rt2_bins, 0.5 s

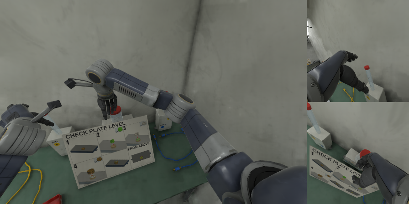R 545 79 337, -30 11 -95, 95 3 -30, 32, tips 16 27 123, 21 72 125, 4 75 125, -12 76 122, -28 78 109. L 562 330 389, 67 14 -73, -47 -67 -57, 96, tips 15 12 123, 21 -106 124, 4 -106 125, -13 -107 122, -28 -104 102. Base. Camera 117 -24 704, 76 -24 -61, -30 -95 0

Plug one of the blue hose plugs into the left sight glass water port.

0 136 134 100 106 154 134 146 128 128 128 128 128 128 128 129 128 128 128 128 128 128 128 128 128 128 128 128 128 0 128 128 128 128 128 128 128 128 128 128 128 128 128 128 128 128 128 128
